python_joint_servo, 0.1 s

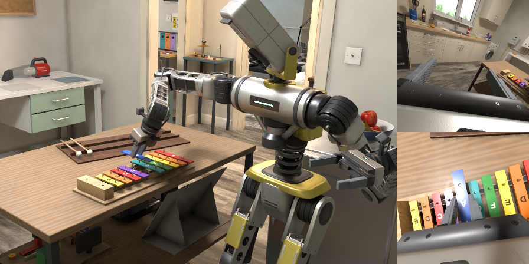R joints 82 86 -98 135 -125 100 132, 301 -420 931, 7 -51 -86, -99 -14 0, 24. L joints -35 12 70 144 -69 65 -39, 278 340 1091, 91 -42 -7, -41 -91 8, 110. Torso joints 423. Base. Camera 1208 861 1492, -66 -69 -29, -73 68 4
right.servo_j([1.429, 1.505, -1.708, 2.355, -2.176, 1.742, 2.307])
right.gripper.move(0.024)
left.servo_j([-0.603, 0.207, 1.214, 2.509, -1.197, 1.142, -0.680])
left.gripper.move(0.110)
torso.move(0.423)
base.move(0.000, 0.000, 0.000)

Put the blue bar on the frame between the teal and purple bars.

right.servo_j([1.477, 1.430, -1.800, 2.365, -2.172, 1.747, 2.390])
right.gripper.move(0.014)
left.servo_j([-0.603, 0.205, 1.213, 2.509, -1.197, 1.143, -0.684])
